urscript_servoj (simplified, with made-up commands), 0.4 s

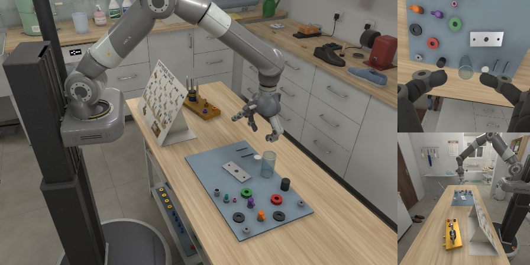R joints 11 39 -1 87 -16 64 -143, 662 -125 251, 0 0 -100, -40 92 0, 52, tips 0 -39 161, 30 125 157, 0 36 163, -30 122 159. Torso joints 880. Base. Camera 268 -1061 936, 14 81 -57, 99 -17 0
servoj([0.1918, 0.6727, -0.0200, 1.5171, -0.2862, 1.1182, -2.4980])
rq_move(168)
set_thumb([0.000, -0.039, 0.161])
set_index([0.030, 0.125, 0.157])
set_middle([0.000, 0.036, 0.163])
set_ring([-0.030, 0.122, 0.159])
set_torso([0.880])
set_base([0.000, 0.000, 0.0000])

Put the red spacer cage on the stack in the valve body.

servoj([0.3011, 0.8919, -0.0235, 1.3013, -0.2774, 1.1055, -2.6035])
rq_move(166)
set_middle([0.000, 0.037, 0.163])
set_ring([-0.030, 0.125, 0.157])
set_base([0.000, 0.000, -0.0004])
